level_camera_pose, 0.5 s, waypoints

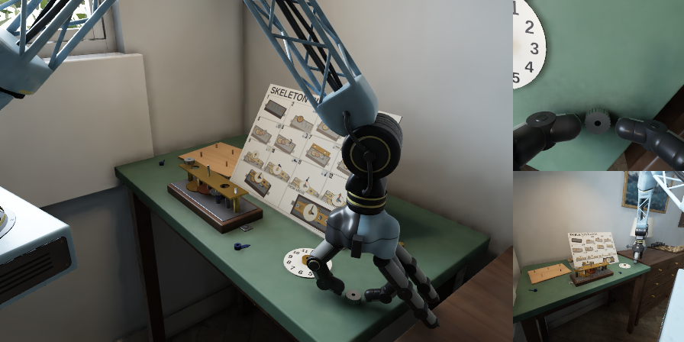R 170 480 556, 0 100 0, 93 0 -37, 33, tips 0 -29 158, 30 125 157, 0 27 160, -30 124 158. Base. Camera 494, 0 40 92, 100 0 0
R542620389500600500593500463033t500500500i500500500m500500500r500500500 B500500500

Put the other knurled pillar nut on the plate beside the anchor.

R543620389500600500593500463023t500505500i500500501m500494500r500501500
